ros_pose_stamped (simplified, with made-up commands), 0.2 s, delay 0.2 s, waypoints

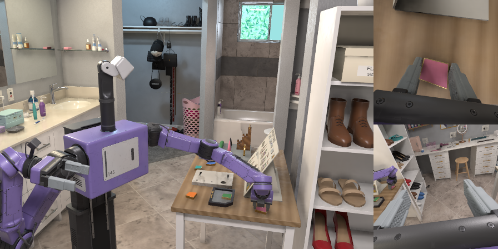R 350 -352 391, 82 55 -18, 55 -83 -2, 94. L 597 436 25, -19 51 -84, 94 35 0, 48. Base. Camera 1124 -834 809, -59 76 -28, 79 61 1
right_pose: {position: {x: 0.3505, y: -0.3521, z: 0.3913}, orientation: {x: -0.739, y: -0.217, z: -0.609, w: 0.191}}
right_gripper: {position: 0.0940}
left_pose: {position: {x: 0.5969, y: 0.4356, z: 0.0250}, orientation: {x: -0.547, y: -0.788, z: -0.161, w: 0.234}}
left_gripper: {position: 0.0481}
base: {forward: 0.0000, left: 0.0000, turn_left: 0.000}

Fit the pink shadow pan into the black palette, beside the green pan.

right_pose: {position: {x: 0.3506, y: -0.3514, z: 0.3913}, orientation: {x: -0.739, y: -0.216, z: -0.609, w: 0.191}}
left_pose: {position: {x: 0.5970, y: 0.4364, z: 0.0478}, orientation: {x: -0.547, y: -0.788, z: -0.161, w: 0.233}}
left_gripper: {position: 0.0402}
base: {forward: 0.0000, left: 0.0000, turn_left: 0.001}
